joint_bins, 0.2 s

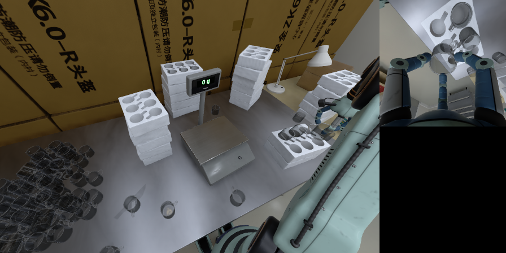R joints 69 29 77 9 70 -7, 207 -520 1061, 0 0 -100, 44 -90 0, 53, tips 0 -34 146, 30 17 146, -30 18 146. Torso joints 257. Base. Head -22 47. Camera 47 181 1505, 63 -26 -73, -38 -93 0

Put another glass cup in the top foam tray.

128 127 129 128 128 128 68 128 128 128 128 128 128 128 128 128 128 128 107 128 128 128
